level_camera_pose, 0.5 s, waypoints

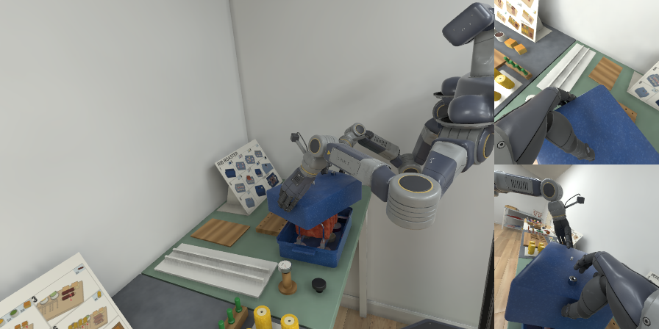R 278 449 1067, -28 82 -50, -81 -48 -34, 74, tips 14 -1 124, 23 88 126, 6 88 125, -10 40 66, -22 39 60. L 105 447 926, 10 75 65, 86 -39 31, 96, tips 15 12 123, 21 -105 124, 4 -105 126, -12 -106 122, -28 -105 102. Base. Camera 694, -4 33 94, 99 13 0
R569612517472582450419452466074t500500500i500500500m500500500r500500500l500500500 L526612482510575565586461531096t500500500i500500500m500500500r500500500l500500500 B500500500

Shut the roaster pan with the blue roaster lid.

R564612518479580444428449454060t504538496i500499500 L532612482503573568581458542087t500499500i500519503m501521501r500499501
